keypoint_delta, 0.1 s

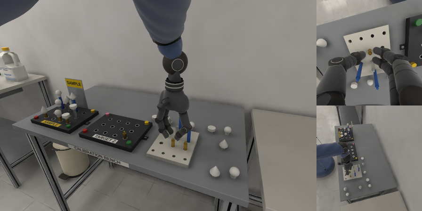R 46 380 518, -1 100 0, -77 -1 64, 18, tips 0 -21 176, 15 19 178, -15 19 178. Base. Camera 462, -1 45 89, 100 2 0

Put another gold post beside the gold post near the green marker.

R499510500t500500500i500500499m500501500 B500500500
